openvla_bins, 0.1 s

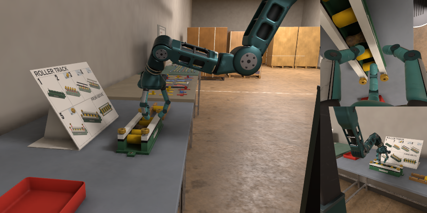R -30 26 945, -1 98 22, 53 19 -83, 44, tips 0 -30 152, 26 15 152, -27 15 152. Base. Camera 349, 0 -97 -23

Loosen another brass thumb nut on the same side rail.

131 124 145 128 163 137 76 128 128 128 128 128 128 128 128 128 128 128 128
